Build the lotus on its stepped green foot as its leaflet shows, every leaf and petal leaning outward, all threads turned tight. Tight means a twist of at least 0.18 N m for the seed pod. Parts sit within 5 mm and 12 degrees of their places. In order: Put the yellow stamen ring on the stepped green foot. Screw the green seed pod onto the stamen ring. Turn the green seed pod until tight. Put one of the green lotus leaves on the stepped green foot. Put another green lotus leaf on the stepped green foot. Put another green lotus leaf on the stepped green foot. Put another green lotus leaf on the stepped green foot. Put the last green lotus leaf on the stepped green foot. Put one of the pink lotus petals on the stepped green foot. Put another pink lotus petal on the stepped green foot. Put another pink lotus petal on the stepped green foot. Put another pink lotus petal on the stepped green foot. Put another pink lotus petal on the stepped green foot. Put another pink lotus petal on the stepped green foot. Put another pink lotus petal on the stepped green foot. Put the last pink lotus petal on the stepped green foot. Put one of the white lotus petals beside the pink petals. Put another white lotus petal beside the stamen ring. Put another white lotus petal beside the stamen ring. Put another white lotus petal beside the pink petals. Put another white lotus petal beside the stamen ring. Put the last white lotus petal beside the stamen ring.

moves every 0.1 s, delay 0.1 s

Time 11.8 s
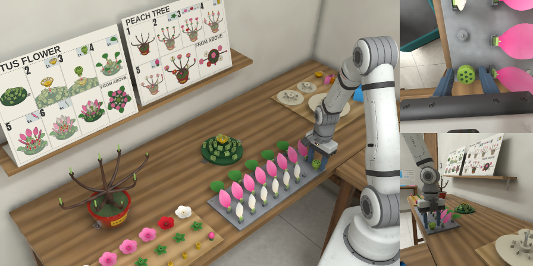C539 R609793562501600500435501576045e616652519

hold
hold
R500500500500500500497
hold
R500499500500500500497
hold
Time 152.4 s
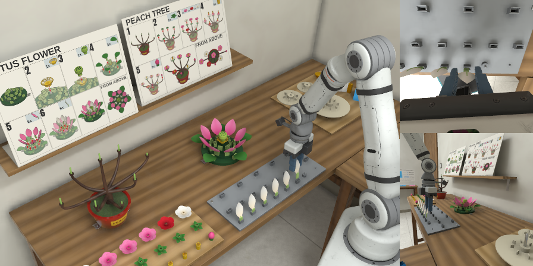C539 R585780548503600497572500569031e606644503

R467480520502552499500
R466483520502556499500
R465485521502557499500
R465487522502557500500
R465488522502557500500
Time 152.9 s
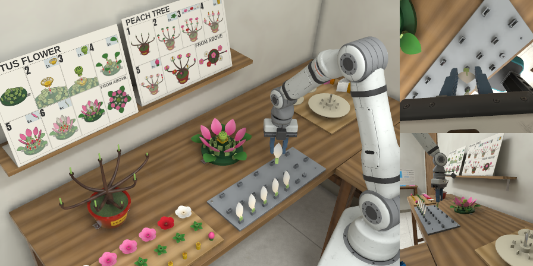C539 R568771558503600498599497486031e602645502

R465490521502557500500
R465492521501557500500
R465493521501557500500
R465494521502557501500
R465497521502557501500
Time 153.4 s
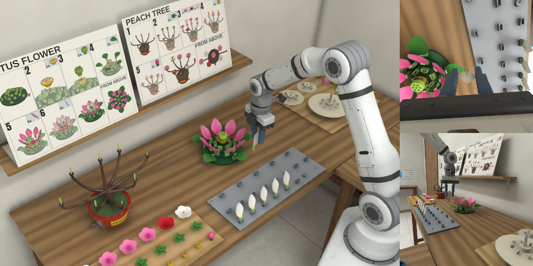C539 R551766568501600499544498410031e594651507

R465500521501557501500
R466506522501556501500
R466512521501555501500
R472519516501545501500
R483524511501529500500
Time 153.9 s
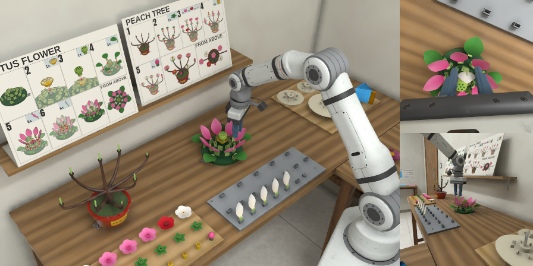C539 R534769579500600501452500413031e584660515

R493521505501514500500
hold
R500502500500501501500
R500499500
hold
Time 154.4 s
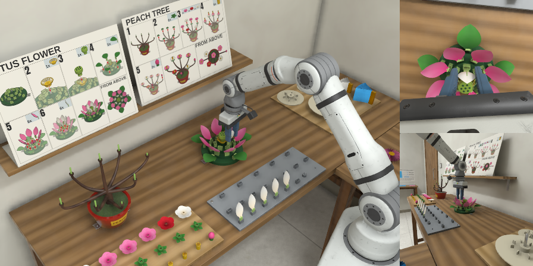C539 R531776581500600501436501423031e580666519

hold
R500500500
R499502500499500500500
R499506500
R500509500
R500511500
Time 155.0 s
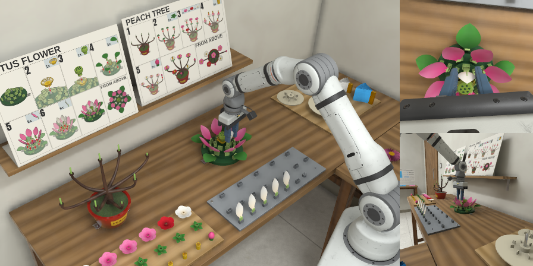C539 R530777581500600500436500423031e579667519

R500511501
R500508501
hold
hold
R500501500500500499506
hold
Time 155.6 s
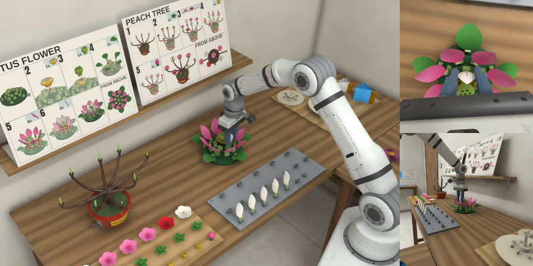C539 R530781581499600500436500423031e579669521

hold
hold
hold
hold
R500489500
R501479499500498501500
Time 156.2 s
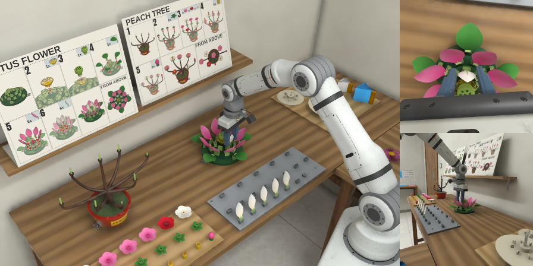C539 R530781581500600500436500423037e578669521

R507476493500487501500
R514482486500475500500
R521488480500461499500
R526493476499452499500
R529498473499447500500
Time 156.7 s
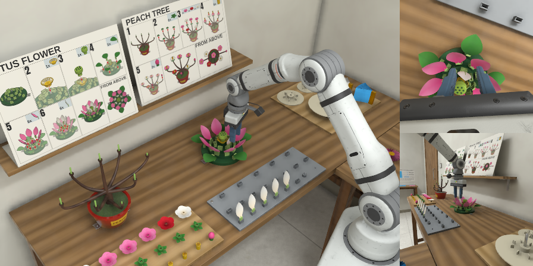C539 R535772576500600500462500407037e583661515

R529500473498446500500
R529501473499446500500
R528502473499446500500
R528503473498446500500
R528503473498446500500
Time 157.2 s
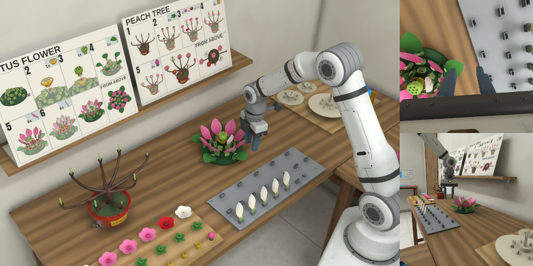C539 R548772565501600499543499410037e591652507

R529504473498446500500
R529505473498446500500
R529506473498446500500
R528507474498446501500
R528507473498446501500
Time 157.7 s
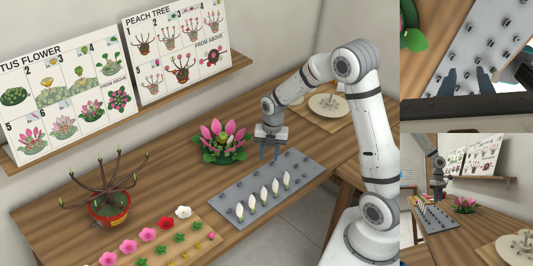C539 R563774550503600497599497489037e598646501

R527509474497449501500
R522511479498459500500
R515512487498472500500
R507508493499485500500
hold
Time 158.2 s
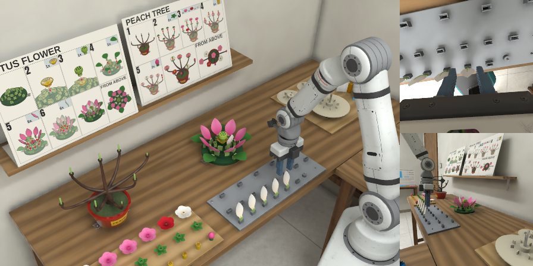C539 R575779539504600496579499561037e602643497

hold
hold
R500506501
R500513501
R501517500
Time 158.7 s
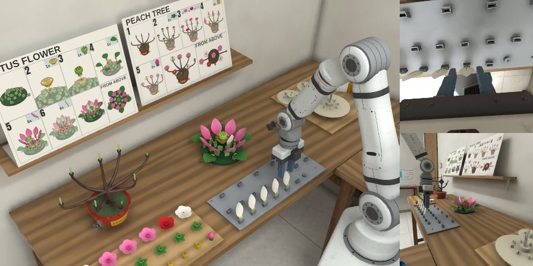C539 R575781538504600496576500565037e601644498

R501515499
R501509499
R500504500501500501500
hold
hold
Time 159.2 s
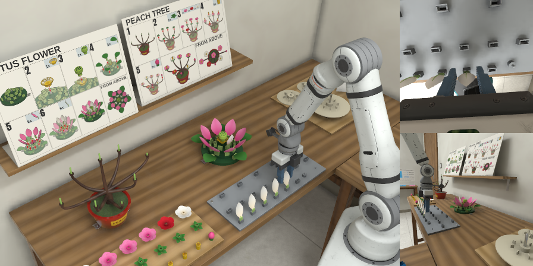C539 R576787538504600496576500565037e599646502

hold
R500500500500500500497
hold
hold
R500500500500500500497
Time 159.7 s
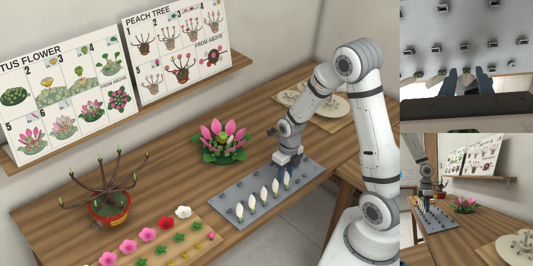C539 R576787538503600496576500565034e599646502

hold
R500499500500500500497
hold
hold
R499494500500501500500
R499483501
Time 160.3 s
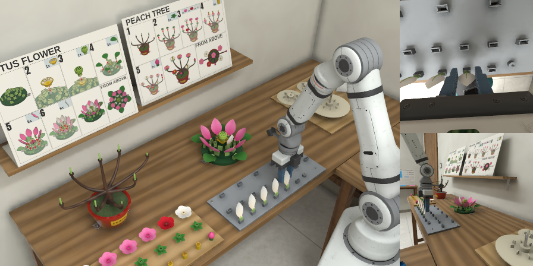C539 R576786538503600496576500565031e599646502

R494471508500508500500
R486462519501521499500
R476460531501535499500
R468461541502547499500
R463465547502554500500
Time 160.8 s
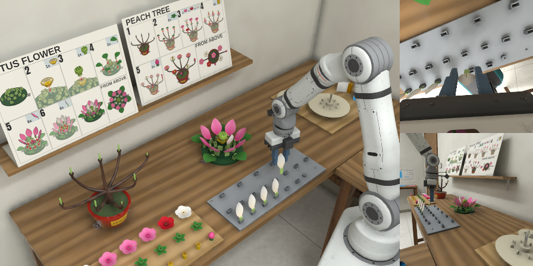C539 R569770547503600497593498536031e602642496

R461470550502557500500
R461477551502557500500
R461483551502558500500
R461492550502558500500
R461501550501558501500
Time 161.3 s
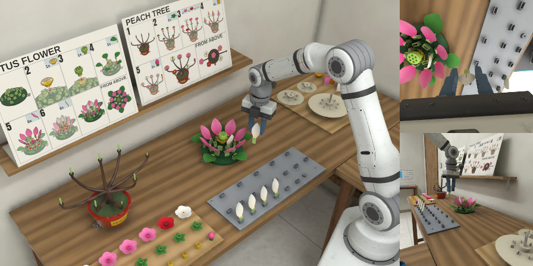C539 R550758572501600498581498442031e595649506

R465516546501553501500
R470533540501544501500
R479542527501531501500
R489540514501517501500
R497527504
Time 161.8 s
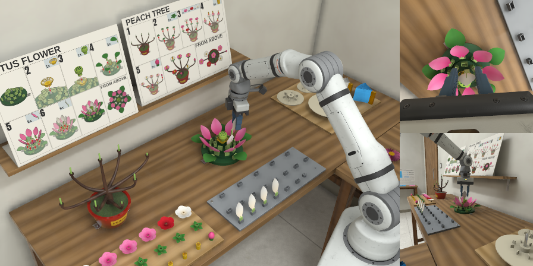C539 R535770590499600499520499402031e583667522

R500512500
hold
hold
R501502500
R500505500
R500508500
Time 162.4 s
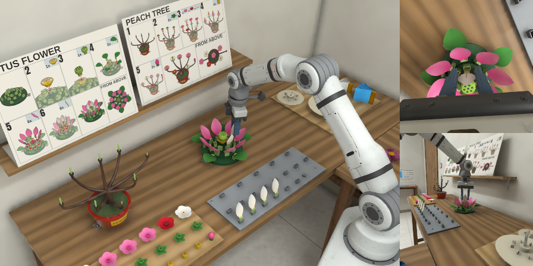C539 R535775591499600500518500402031e582670524

R500509500
R500511500
R499511500
R499508500
hold
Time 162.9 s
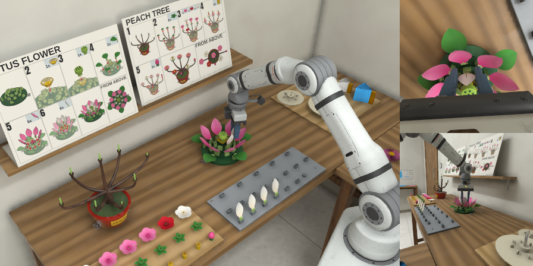C539 R535780591499600500518500402031e581672526

hold
R500501500500501500505
hold
hold
hold
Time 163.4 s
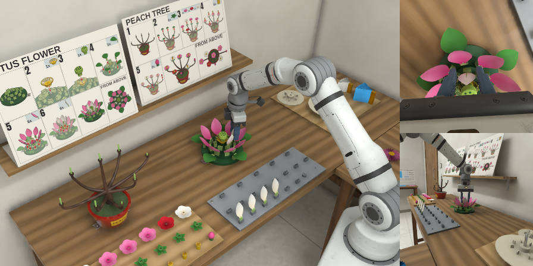C539 R534781591499600500517500402036e581673526

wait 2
R500489499
R501477498500499500500
R504465493501493500500
R508462485500485499500
R515467468500469499500
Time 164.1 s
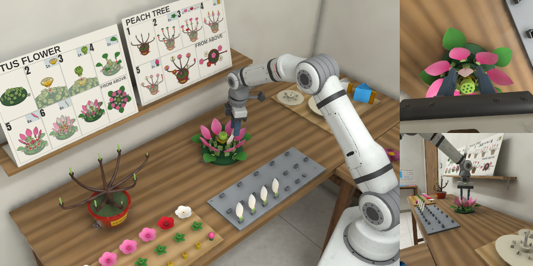C539 R535774590499600500520500402036e582669523

R522477453499455499500
R528490444499447499500
R529500443498445499500
R528509442498444500500
R528513442498443500500
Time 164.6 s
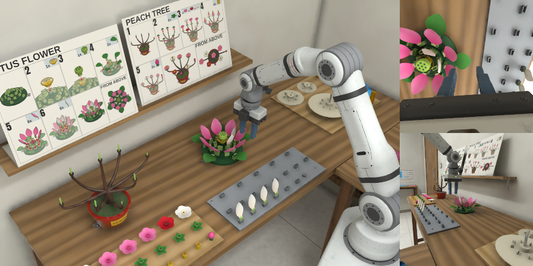C539 R546764568501600499581499441036e591652507

R528517442498443500500
R528520443497444500500
R526522446497447500500
R524522451498452500500
R518521464498464500500
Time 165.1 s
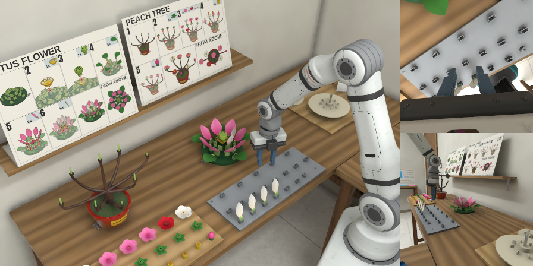C539 R559773540502600497595499532036e597643495

R512518477498477500500
R505512490499489500500
hold
R500500499
hold
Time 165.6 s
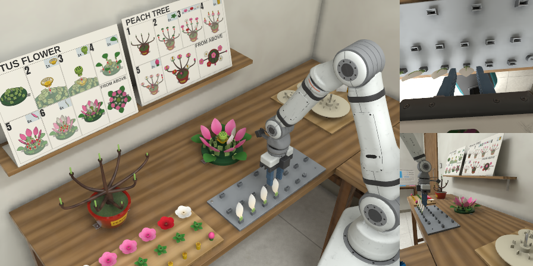C539 R565780529503600496576500565036e597643493

hold
R500506500500501500500
R500513500
R500517500
R500515500
R501509500
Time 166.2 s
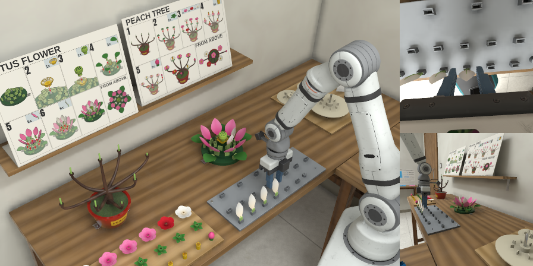C539 R565784529504600496577500564036e594645496

hold
R500500500
hold
hold
R500500500500500500497
hold
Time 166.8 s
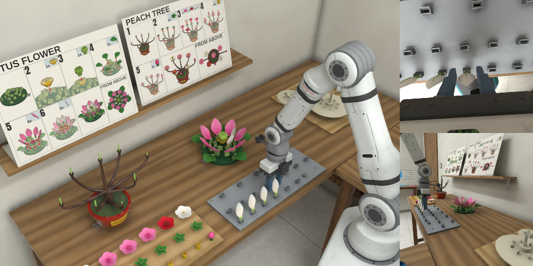C539 R565787529503600496577500564036e593646497

R500500500500500500497
hold
R500500500500500500497
hold
R500494501
R498485502500501500500
R494476511500505500500
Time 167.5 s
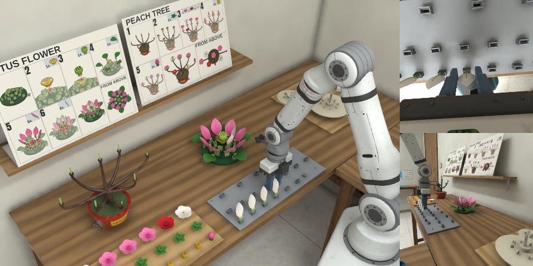C539 R565787529504600496577500564031e593646497

R487472523501510500500
R480470538501516500500
R475469548501520500500
R472468554501523500500
R470469556501524500500
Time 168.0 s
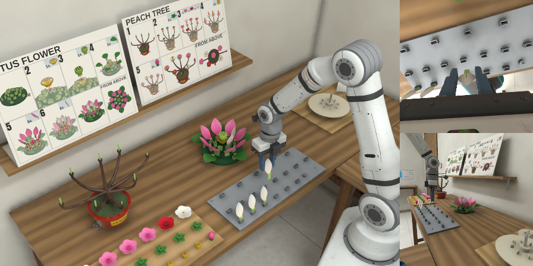C539 R557772542503600497588499548031e596644496

R470471558501524500500
R470474559501524501500
R469478560501525501500
R468482560502526501500
R467491561502526500500
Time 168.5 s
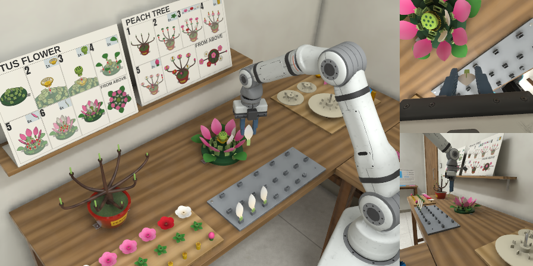C539 R543759571501600497600499508031e590653508

R468503561501525500500
R473520552501522501500
R481539537501516501500
R489545520501509501500
R495541509
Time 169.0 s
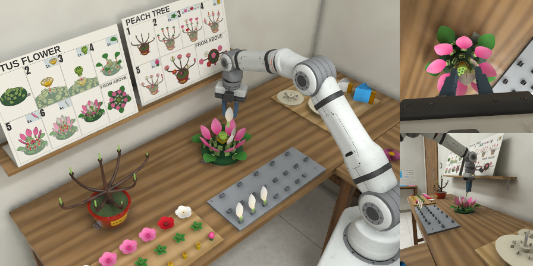C539 R529761596500600498595499470031e580674526

R498527503
R500512499
R500503499
hold
hold
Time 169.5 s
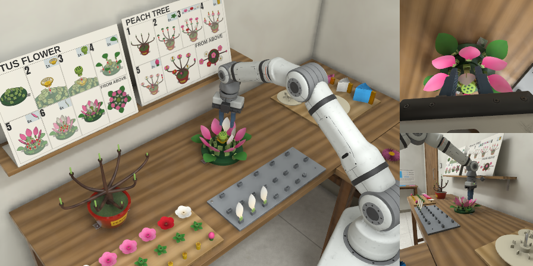C539 R527776600500600498594500466031e577680530

R500501500501500499500
R500503501
R500507501501500499500
R500509501
R500511499
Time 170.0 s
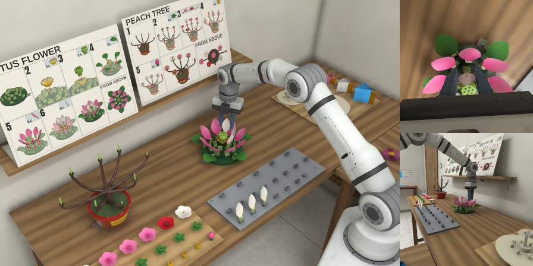C539 R527778600501600500594499466031e577681530

R500511498
R500508499
hold
hold
R500500500500500500505
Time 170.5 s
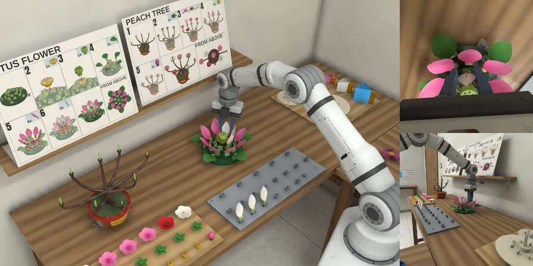C539 R527781599501600500594499466031e576683531

hold
hold
R500500500
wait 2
R500489500
R500477499
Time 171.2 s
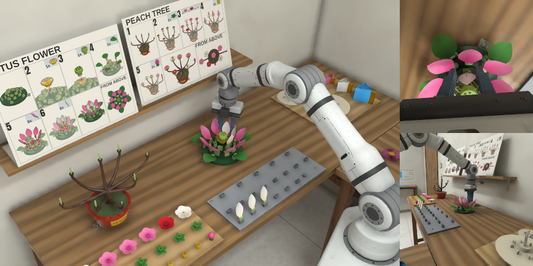C539 R527781599501600500594499466036e576683531

R502463495500498500500
R505458487500495500500
R510460470500488500500
R516467452499482500500
R520480440499478499500
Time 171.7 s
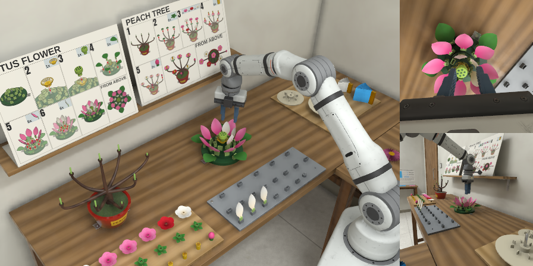C539 R530764592501600500597499476036e580671524

R522492435499476499500
R522504434498475499500
R522510433498475500500
R522515435498476500500
R521518435498476499500
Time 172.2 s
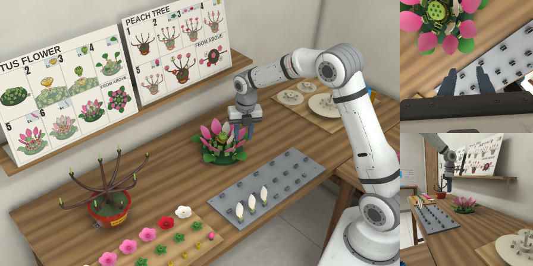C539 R540762560501600499598499517036e589651504

R521521436498476499500
R521524437498476499500
R520525441498478500500
R518525447498480500500
R513523460498485500500
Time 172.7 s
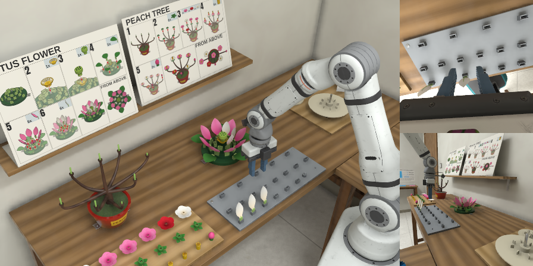C539 R550772532503600497586499552036e593643491

R509519474499490500500
R504512488
hold
hold
hold
hold
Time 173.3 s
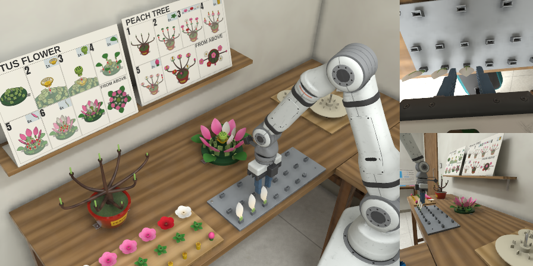C539 R554780520503600496576500564036e591643489

R500506500
R500513500
R501517500
R501515500
R501509500
hold
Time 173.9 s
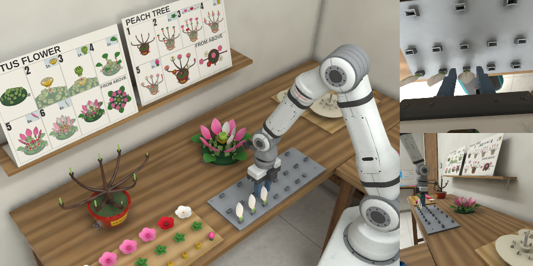C539 R554786520504600496576500564036e588646492

hold
hold
R500500500500500500497
hold
hold
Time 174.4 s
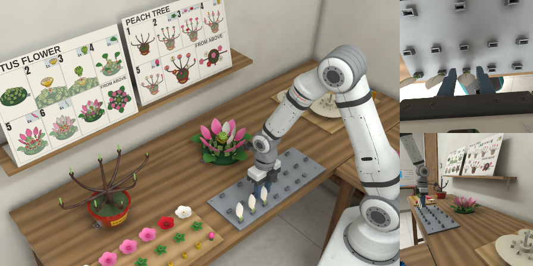C539 R554787520503600496577500564036e587646493

R500499500500500500497
hold
R500500500500500500497
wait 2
R499494500
R499486502
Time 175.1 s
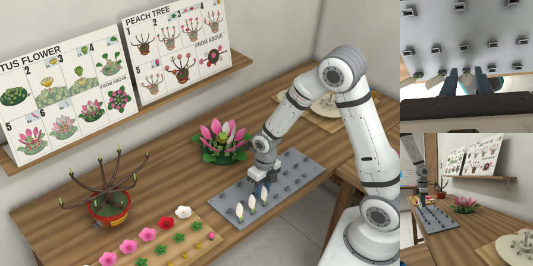C539 R554787520504600496577500564031e587647493

R495478511
R488477524
R481476538
R476476549
R474475555501500501500
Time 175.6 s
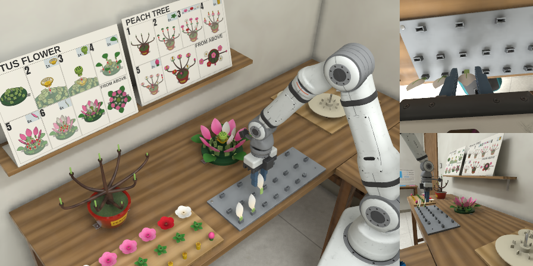C539 R550777528504600496577500564031e590645492

R472476557
R472477558
R472479558501500501500
R472481559
R471482559
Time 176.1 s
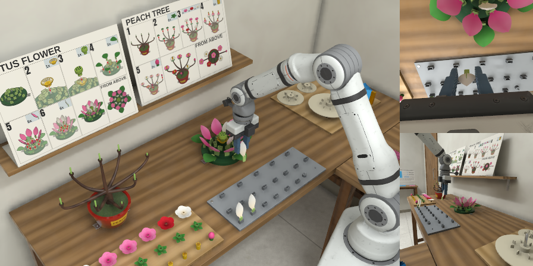C539 R537767553503600497577500564031e586652503

R471484560
R471488560502499501500
R472494558
R473503555
R478517543
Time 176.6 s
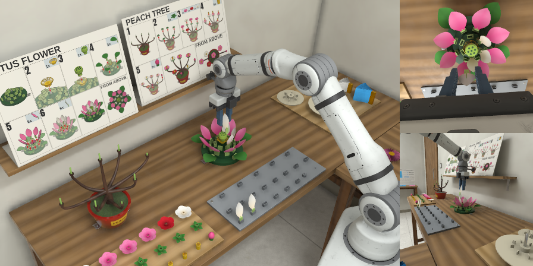C539 R522759586502600498576500565031e577669519

R487532526
R495538510
R499535503
R499524501
hold
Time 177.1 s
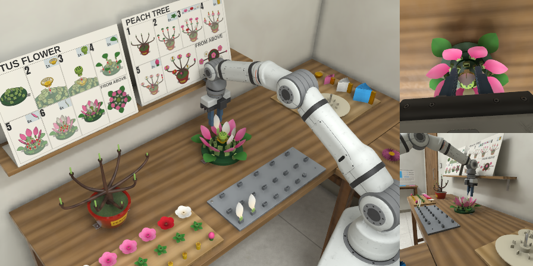C539 R516773598502600499576500565031e571686529

R500502499
hold
hold
R499501500501500500500
R499503500502500500500
